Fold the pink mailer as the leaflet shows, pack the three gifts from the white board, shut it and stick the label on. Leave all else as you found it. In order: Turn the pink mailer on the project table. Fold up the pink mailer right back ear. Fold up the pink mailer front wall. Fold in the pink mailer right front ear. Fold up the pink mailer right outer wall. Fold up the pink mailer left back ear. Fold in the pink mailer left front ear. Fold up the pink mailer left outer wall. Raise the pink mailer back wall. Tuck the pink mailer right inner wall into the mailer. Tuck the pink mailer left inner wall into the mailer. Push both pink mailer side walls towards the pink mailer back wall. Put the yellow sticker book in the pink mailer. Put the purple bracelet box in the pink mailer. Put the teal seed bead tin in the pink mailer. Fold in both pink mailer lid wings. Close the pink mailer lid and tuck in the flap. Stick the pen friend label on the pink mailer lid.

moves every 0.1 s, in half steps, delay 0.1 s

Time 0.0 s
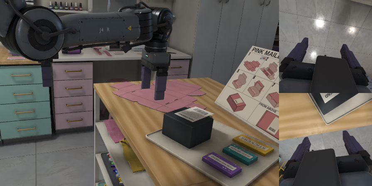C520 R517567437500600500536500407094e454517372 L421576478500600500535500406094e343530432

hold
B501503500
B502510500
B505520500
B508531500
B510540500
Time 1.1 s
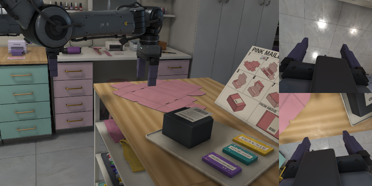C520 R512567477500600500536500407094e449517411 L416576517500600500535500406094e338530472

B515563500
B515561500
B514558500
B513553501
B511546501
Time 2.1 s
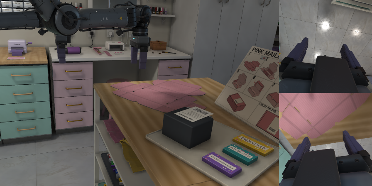C520 R505567526500600500536500407094e443517460 L409576567500600500535500406094e332530520

hold
hold
hold
hold
hold
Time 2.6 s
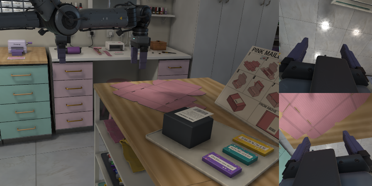C520 R505567526500600500536500407094e443517461 L410576567500600500535500407094e332530521

hold
R504500501499500498500
R525500500500500494500
R559496497502500483500
R594490496506498474500e545480484
R619484496510496468500e562468478
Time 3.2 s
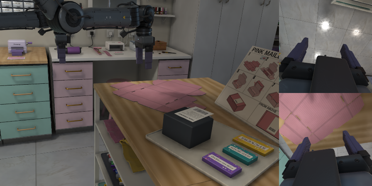C520 R515567526509600501536497407094e446516460 L409576567500600500535500406094e332530521

R631476495517496469500e572458473
R628466492522496474500e573452471
R613460489524494481500e570446467
R591456485526496489500e564444467
R567458481524498496500e554450469
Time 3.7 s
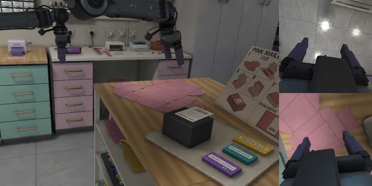C520 R548558524532593519540505408094e465503453 L410576567500600500535500406094e332530521

R545464482519498501500e541456475
R526476487513498503500e525472483
R511488493509498502500e512486491
R501498498502500501500e503496497
hold
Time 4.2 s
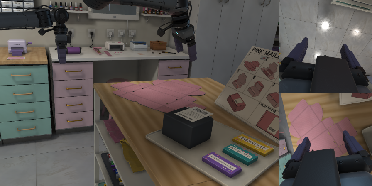C520 R557551520531590532541518411094e474494447 L410576567500600500535500407094e332530521

hold
hold
L502500499
L510498499501500498500
L527496501503500495500
L548494500504502491500
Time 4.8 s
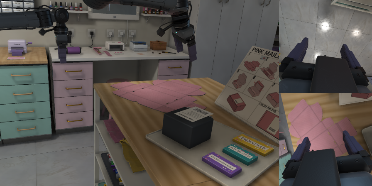C520 R556551520531590531541517410094e474493448 L411576567501600501535500407094e332530522

L567492497507504486500e527510518
L585486494508502482500e533512524
L601480490509502479500e541516531
L616472486510504475500
L627466480509506471500
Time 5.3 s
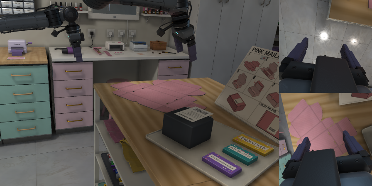C520 R557552520531590531541517410094e474493448 L434572565517598508533502406094e340534528

L637456471508508467500
L641448462506508466500
L642442451505510464500
L637438440503512462500e575498551
L629436432499514463500e579490556
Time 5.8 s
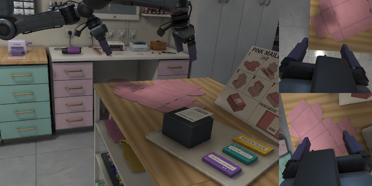C520 R557551520531590531541517410094e474494448 L473559555548587512526499403094e357536543

L617438424495516466500e580484560
L601444420494518470500e578478561
L587454422493520475500e576470563
L572464428491520482500e574460563
L556478438491520488500e570454564
